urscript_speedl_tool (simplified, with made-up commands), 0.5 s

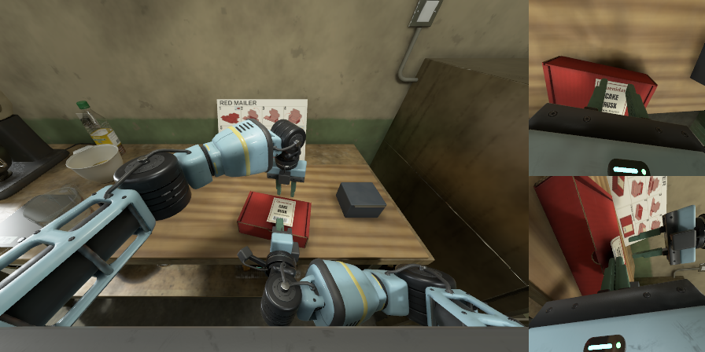R 45 451 291, 7 26 96, 7 -96 25, 0. L 72 434 403, 6 100 0, 97 -6 -25, 34. Base. Head 0 42. Camera 1427, 0 67 74, 100 0 0

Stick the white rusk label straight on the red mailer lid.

right: speedl(in_tool([0.000, 0.002, 0.000, 0.00, 0.00, 0.00]), a=5)
right: rq_move(220)
left: speedl(in_tool([-0.035, -0.001, 0.065, 0.08, -0.01, 0.00]), a=5)
left: rq_move(177)
set_base([0.000, 0.000, 0.000])
set_head([0.00, 0.00])
